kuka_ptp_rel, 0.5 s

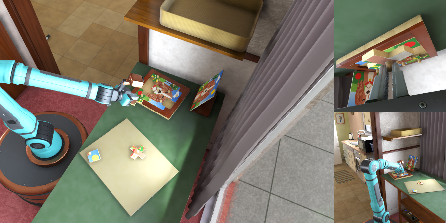R joints -12 -14 129 49 29 -65, 594 199 93, 56 50 -66, -66 75 0, 9. Camera 783 -594 1239, 0 54 -84, 99 13 8

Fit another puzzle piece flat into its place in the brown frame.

PTP_REL {A1 0.33, A2 6.31, A3 -5.68, A4 3.98, A5 15.21, A6 -16.97}
GRIP(0.2)
